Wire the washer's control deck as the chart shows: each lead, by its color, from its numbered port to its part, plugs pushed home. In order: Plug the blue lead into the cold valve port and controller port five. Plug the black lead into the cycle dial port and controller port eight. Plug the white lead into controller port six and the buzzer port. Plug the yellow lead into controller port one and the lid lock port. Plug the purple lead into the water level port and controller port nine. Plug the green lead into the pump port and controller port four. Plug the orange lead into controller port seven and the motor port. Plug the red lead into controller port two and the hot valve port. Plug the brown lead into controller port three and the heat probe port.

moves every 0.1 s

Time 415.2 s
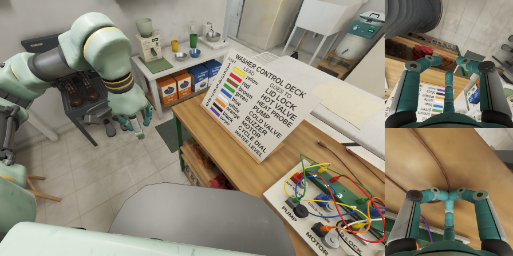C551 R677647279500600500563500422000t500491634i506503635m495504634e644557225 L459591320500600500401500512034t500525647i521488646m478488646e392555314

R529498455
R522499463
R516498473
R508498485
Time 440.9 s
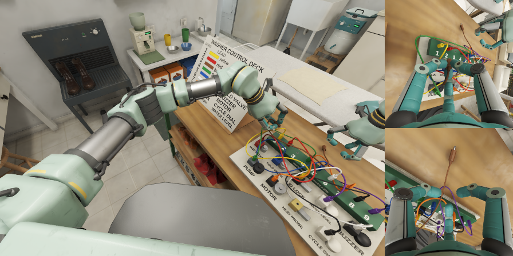C551 R631623321500600500566500425034t500475633i522512632m479513632e639566250 L573607339569572494572431492007t500512646i510494646m491494646e464575325

hold
R499501499
R498499499
Re498506503
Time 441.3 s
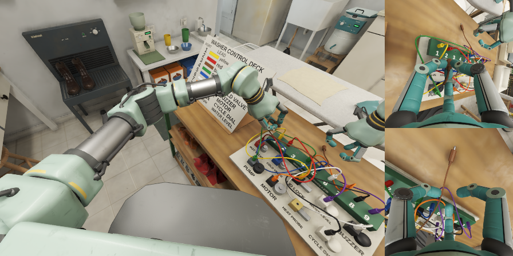C551 R632624320500600500567500425034t500475633i522512632m479513632e639567250 L573607339569572494572431492007t500512646i510494646m491494646e464575325

hold
hold
hold
hold
R503496504500492500500
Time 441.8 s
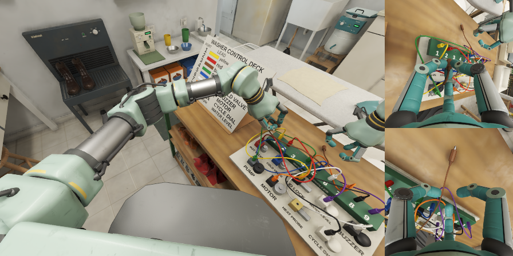C551 R631625320500600500567500425034t500475633i522512632m479513632e639568250 L573607339569572494572431492007t500512646i510494646m491494646e464575325

R508494509500481500500
R516490519500465499500
R522489525500453499500
R523492527500450499500
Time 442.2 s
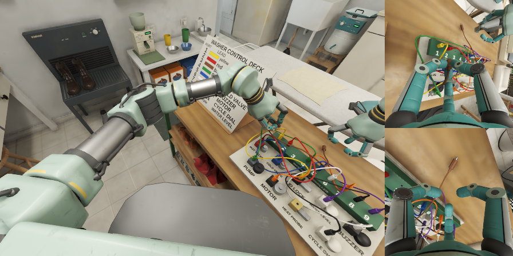C551 R636623326500600500587500450034t500475633i522512632m479513632e637566255 L573607339569572494572431492007t500512646i510494646m491494646e464575325

R521498524500456500500
R513504515500470500500
R507507508501483499500 L499498498
R502506501501493499500
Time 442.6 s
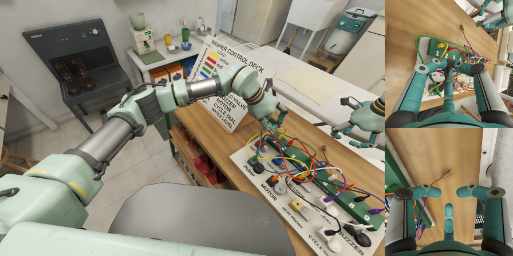C551 R642623332500600499599500489034t500475633i522512632m479513632e635565262 L573607339569572494572431492007t500512646i510494646m491494646e464575324

hold
hold
hold
hold
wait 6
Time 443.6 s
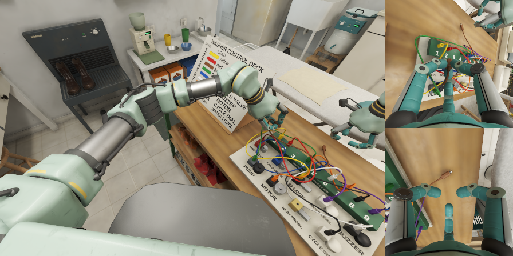C551 R642625332500600500600500491034t500475633i522512632m479513632e635565261 L573607339569572494572431492007t500512646i510494646m491494646e464575325

R498505500
R497512503500501500500i500501500
R496525507500503500500t500503499i497499499m503498499
R496534510500504500500t500501500i498500500m501499500
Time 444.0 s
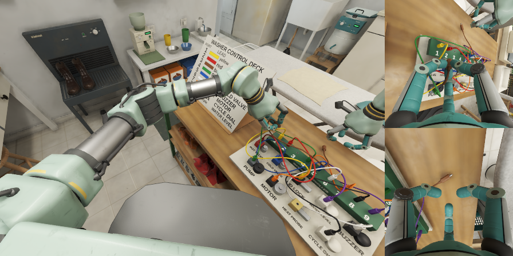C551 R642630334500600500599500490031t500477632i521512632m480512632e634567263 L573607339569572494572431492007t500512646i510494646m491494646e464575325

R497539509t500502499i498499499m502499499
R497537507500502500500t500501501i499499501m501499501
R498531504t500501500i499499500m502499500
R498525501t500502501i498499501m502499501
